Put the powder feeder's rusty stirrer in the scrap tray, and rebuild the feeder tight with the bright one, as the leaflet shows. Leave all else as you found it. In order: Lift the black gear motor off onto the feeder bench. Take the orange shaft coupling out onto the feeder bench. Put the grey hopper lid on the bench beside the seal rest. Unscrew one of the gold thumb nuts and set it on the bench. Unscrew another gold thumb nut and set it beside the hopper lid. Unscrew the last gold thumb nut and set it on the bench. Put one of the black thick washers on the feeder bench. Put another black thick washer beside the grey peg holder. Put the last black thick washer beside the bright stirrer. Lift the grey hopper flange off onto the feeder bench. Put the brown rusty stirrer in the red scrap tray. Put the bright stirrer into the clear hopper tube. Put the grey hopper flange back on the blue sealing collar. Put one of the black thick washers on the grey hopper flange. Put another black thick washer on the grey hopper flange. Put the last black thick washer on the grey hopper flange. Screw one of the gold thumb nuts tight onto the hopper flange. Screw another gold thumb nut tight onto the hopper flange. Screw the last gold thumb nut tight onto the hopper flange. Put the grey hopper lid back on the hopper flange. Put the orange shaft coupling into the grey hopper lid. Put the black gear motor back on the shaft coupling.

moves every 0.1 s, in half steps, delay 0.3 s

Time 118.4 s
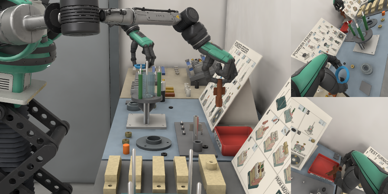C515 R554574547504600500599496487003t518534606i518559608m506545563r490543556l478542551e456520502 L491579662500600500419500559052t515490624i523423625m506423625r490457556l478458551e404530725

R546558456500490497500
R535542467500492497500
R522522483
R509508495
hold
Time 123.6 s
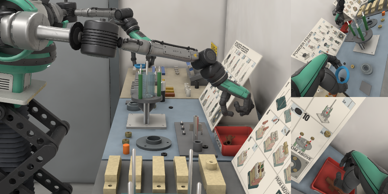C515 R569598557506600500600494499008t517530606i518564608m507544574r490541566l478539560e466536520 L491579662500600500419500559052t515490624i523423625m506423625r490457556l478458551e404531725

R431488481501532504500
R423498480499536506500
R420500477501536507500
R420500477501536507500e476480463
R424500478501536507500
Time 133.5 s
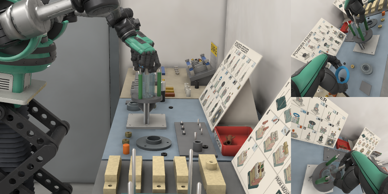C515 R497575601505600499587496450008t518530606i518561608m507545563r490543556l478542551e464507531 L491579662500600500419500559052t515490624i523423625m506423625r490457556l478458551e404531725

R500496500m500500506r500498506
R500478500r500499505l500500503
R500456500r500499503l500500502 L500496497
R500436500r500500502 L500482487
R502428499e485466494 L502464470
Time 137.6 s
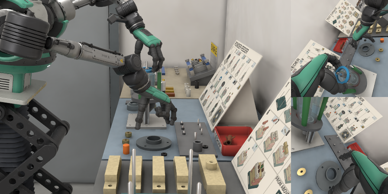C515 R504603550500600500587500550096t515489623i523602626m506604625r490540566l478539559e429529477 L497570603500600501419500559052t515490624i523423625m506423625r490457556l478458551e450509696

Rt500503499i500490499m500490500
Rt500505500i500496500m500495500 L500502500
Rm500499500
Rt500508500i500498500m500499500r500500499
Rt500501500i500497500m500498500r500500501
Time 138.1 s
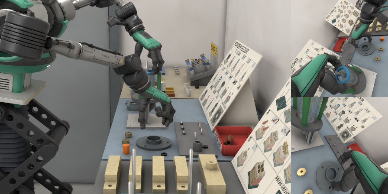C515 R504603550500600500587500550064t515507624i524585625m506586625r490540566l478539559e429529477 L497573603501600501419500559052t515490624i523423625m506423625r490457556l478458551e450510696

Rt500503500i500498500m500497500r499500500 L500502500
Rt500498500m500499500r500500501 L500506500
L500508500
Rt500498500
hold
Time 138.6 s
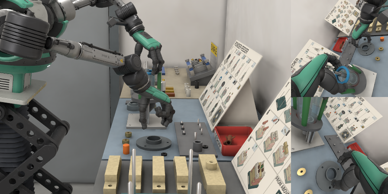C515 R504603550500600500587500550056t515512624i524584625m506583625r490540566l478539559e429529477 L497573603501600501419500559052t515490624i523423625m506423625r490457556l478458551e450510696

hold
R500516500 Lt501493500i500503500m500503500
R500532500 Lt500498500i500501500m500501500
R499544498 Lt500501500i500499500m500499500
R500544497 Lt500501500i500499500m500499500
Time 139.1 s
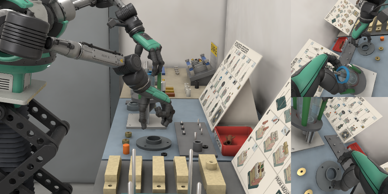C515 R504603550500600500587500550058t515511624i524584625m506583625r490540566l478539559e429529477 L497574603501600501419500559052t515489624i523423625m506423625r490457556l478458551e450510696

R500538497 Lt500502500i500498500m500498500
R500528500t500503500i500497500m500497500 L500496500t500502500i500497500m500497500
R498514501t500505500i500495500m500495500 L500478500t500504500i500496500m500496500
Ri500495500m500495500 L500456500t500502500i500495500m500494500r500502502l500501502
Rt500504500i500495500m500495500 L498438501t500499500m500496500r500501504l500501503
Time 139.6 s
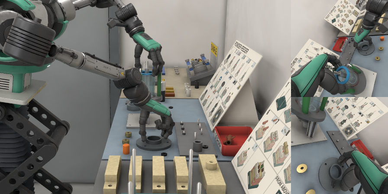C515 R504614549499600500587501550058t515511624i524584625m506583625r490540566l478539559e431532478 L497574603501600501419500559056t515492624i524421626m506421626r490457556l478458551e450511696

Rt500499500i500495500m500495500 L500430503r500503505l501502506e486470501
Ri500495500m500495500 L509436518501496502500r500501506l500501504
Ri500495500m500495500 L520450538500492500500
Ri500501500m500495500 L532478566500486500500r500500504l500500502
Rm500495500 L544498588500482500500r500500502
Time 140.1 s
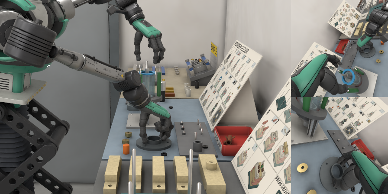C515 R504615549500600500587500550047t515514625i524576626m506576625r490540566l478539559e432533478 L497561603501600501419500559063t515493624i524415626m506415626r490460560l478460555e448507697

Rt501512499i500495499m500497499r500500499 L551512600500478500500r500500502
R500498500t502523496i499488498m500493497r500500497l501500498 L551516600500478500500l501500501e469520535
R500480500t502532493i499484497m500488496 L547528595500476500500r500500501e472520530
R501456502m500487496r500500497l501501497 L544542588500476500500l500500501e479524525
R502430506t502530493i498484496m499485495r500500497e487474493 L536566574500476500500l500501501e487526516
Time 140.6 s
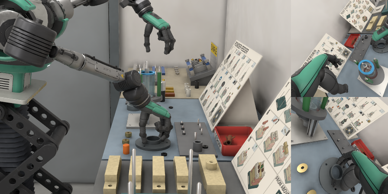C515 R504615549500600500587500550044t515514625i524573625m506572625r490540566l478539559e432533478 L508558623501600501411500546062t515492624i524415626m506415626r490460565l478460558e441509705

R499414511502498499500r500500497l500500498e488468494 L529582559500476500500
R498400517r500500497l500500498e489468496 L520598541500476500500
R497392522500496500500 L514606527499476498500
R499386524r500500497l500501498 L511608520500478497500
R497388525498496501500 L509608518500480497500e521528488
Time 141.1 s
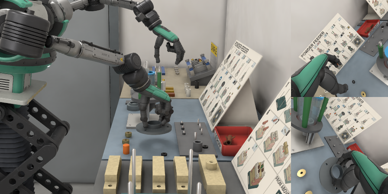C515 R504600551501600500586499550042t515515624i524572625m505572625r490540561l479540555e429528477 L517574643499600500403499526062t515492624i524415626m506415626r490460566l479461559e437515711

R496388531500496500500r500501498l500501498 L511604517499480498500
R497390538500496500500 L510596515499480498500
R493406552500496503500 L504582512500484500500
R493418572501494502500r499501499l500501499 L505554509500490500500
R491440591 L504526505
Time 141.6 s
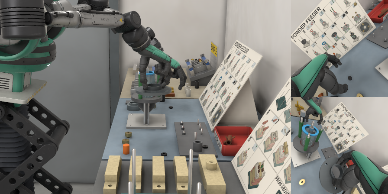C515 R503571557501600500585499553042t515515624i524572625m505572625r491541558l478541552e428519477 L520601648500600500400500507062t515492624i524415626m506415626r490460566l479461559e441523709

R487460602500496500500
R483474611r500501499e559456568
R486484611500496500500e556458573 Le502496499
R488490604
R488492594502496499500
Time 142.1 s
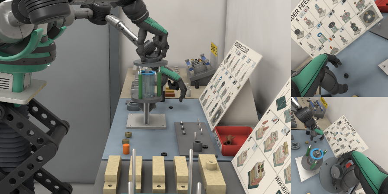C515 R500555579500600500583500556042t515515624i524572625m505572625r490542557l478542551e440510487 L521611650500600500400500501062t515492624i524415626m506415626r490460566l479461559e444529707

R489512567
R494530538
R497542515
R498540504e507508505
R499524498500500500500
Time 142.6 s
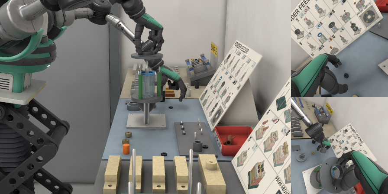C515 R497555602500600500581500558042t515515624i524572625m505572625r490542556l478542551e452503504 L521611650500600500400500501062t515492624i524415626m506415626r490460566l479461559e444528707

R499508498
hold
hold
hold
Lt500502500i499496500m500505498
Lt500508501i497490501m499519489
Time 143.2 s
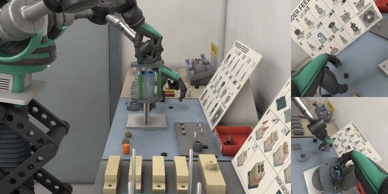C515 R497562603500600500581500558042t515515624i524572625m505572625r490542556l478542551e454504506 L521611650500600500400500501062t515492624i524415626m506415626r490460566l479461559e444528707

Lt500515500i494484500m499538469
Lt500517498i493484498m500534460
Lm501519463
hold
hold
Lm500500497
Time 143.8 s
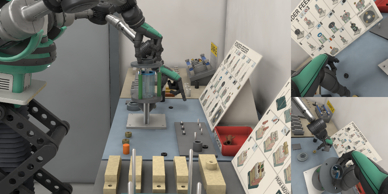C515 R497562603500600500581500558042t515515624i524572625m505572625r490542556l478542551e454505506 L521611650500600500400500501068t515508624i517397625m505454589r490460566l479461559e444528707

Lt500496501i499501500
R503500500501500502500 Lt500488501i499506501
R507504499504502505500 Lt500485500i499511501
R507508499504502505500 Lt500486495i500510500
R503512498 Lt500488489i500507499
Lt501488484i500508490
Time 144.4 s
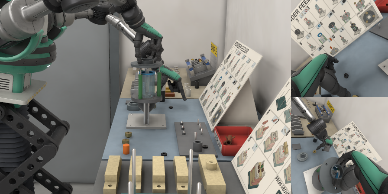C515 R497562603500600500581500558042t515515624i524572625m505572625r490542556l478542551e454505506 L521611650500600500400500501064t515507624i515399625m506456575r490460566l479461559e444528707

R499506498 Lt501490487i500511483
Lt501488493i501510484
L500500500t501490498i502510491
Lt501495499i502511497
R500502500 Li501506499
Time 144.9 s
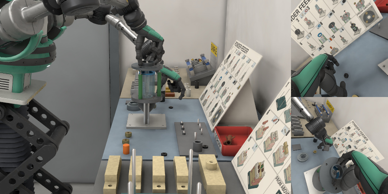C515 R498564603498600502582501558042t515515624i524572625m505571625r490542556l478542551e454506506 L521611650500600500400500501033t516485609i515418617m506456575r490460566l479461559e444528707

R500512500 Li501505500
R500522500 Li500502500
R502522499 Lt500499500
R502514499 Li500502499
R502506499i498484496m501487496r500501500 Lt500495499i501506498m500500498r500500498l500500499
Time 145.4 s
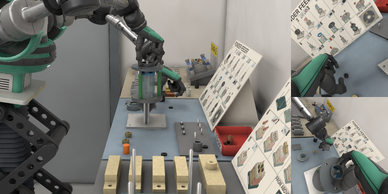C515 R498565603498600502582501558042t515515624i524572625m505571625r490542556l478542551e455507506 L521611650500600500400500501019t517477606i517430608m506456574r490460566l479461559e444528707

Lt500499500i500501500m500501500r499500500l500500501
Li500498501r500500501l500500501
Lt500501501m500500501r500500501
R500500500
hold
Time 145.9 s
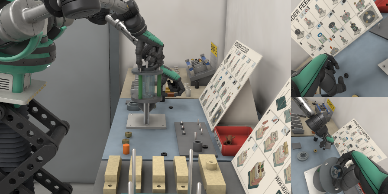C515 R498568603498600502582501558042t515515624i524572625m506571625r490543556l478542551e455508506 L521611650500600500400500501013t517474606i518435606m506456573r490460565l478461559e444528707

hold
hold
Rt501522496i498489498m500491498 L500516500
Rt500506499i499497499m500497499 L501532502
Rt500499500i500501500m500501500 L501544502500498500500
Rt500499500i500501500m500501500 L501546502
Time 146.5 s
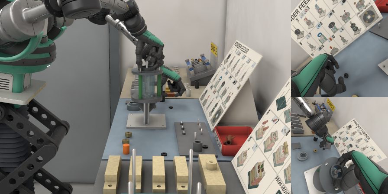C515 R498568603498600502582501558042t515515624i524572625m507571625r490543556l478542551e455508506 L521611650500600500400500501015t517474607i517432608m506456574r490460566l478461560e444528707

Rt500499500i500502500m500502500 L500540500499500498500
R500496500t500499500i500502500m500503500 L500528500
R500480500t500495500i500507500m500509500r500499502l500499501 L498514501
R502458499t500495500i500508500m500511500r500497503l500498503 Lt500497500i500503500
R501438492t500498500m500507500r500498506l501498506 Lt500495500i500505500
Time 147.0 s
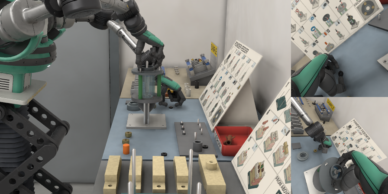C515 R498568603498600502582501558047t515512624i524574625m507573625r490543556l478542551e455508506 L521622650500600500400500500016t517474607i517432608m506456574r490460566l478461560e446533706

R502436480500502500500t500501500r500500504l500499504 Li500505500
R507458448500508500500t500502500r500500503l500500502e471488467 L500500500i500505500
R514488415498516501500m500500501r500500502l500500502 Li500505500
R517504392498520501500t500501500r500500502 Lt500499500i500505500
R517512387500520500500r500500502 Lt500498500i500505500
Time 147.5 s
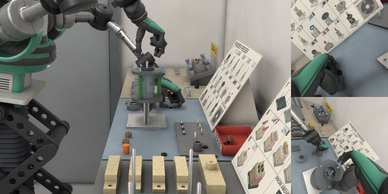C515 R499556600498600502582500557059t515509624i524583625m507583625r490541562l478540556e453505504 L521623650500600500400500500009t517470607i518436608m506457574r490460566l478461560e446534706

R517518387499520498500r500500502l501500501e442526434 Lt500496500i500505500
R517526389497520500500 Lt500499499i500501499l501500499
R516538395497520500500r500500502 Lt501497498i501503498m500500497r500500497l501500497
R516556401498522501500l500499501 Li501503497
R514574412498522501500 Lt501495498i501505498m500500497r500500497l501500497
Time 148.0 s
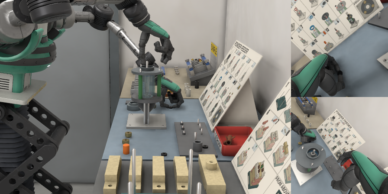C515 R503559572499600502591500541058t515510624i524583625m507583626r490541565l479540558e440510488 L521623650500600500400500500005t517468607i518441609m506457574r490460566l478461560e446534706

R513586423497522500500 Li501506498m500500497r500500497l501500497
R511594433497520500500e477530480 Lm500500497r500500497
R509596437499520498500e479528486 L500496500m500500497r500500497l500500498
R508598440499520498500e483530488 L500480500m500500497r500500497l500500498
R508598440497520500500e492528493 L500460500
